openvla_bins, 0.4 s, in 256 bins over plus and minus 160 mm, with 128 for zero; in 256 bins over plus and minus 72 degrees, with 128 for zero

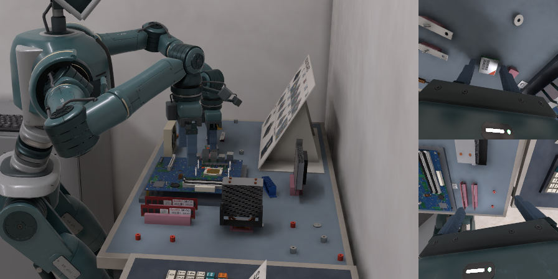R -49 25 1429, 0 94 33, 19 33 -93, 110. L 8 15 2018, 0 94 34, 13 33 -93, 54. Base. Camera 708, 0 -94 -33

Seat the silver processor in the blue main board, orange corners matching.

128 128 128 128 128 128 255 128 129 129 128 128 128 32 128 128 128
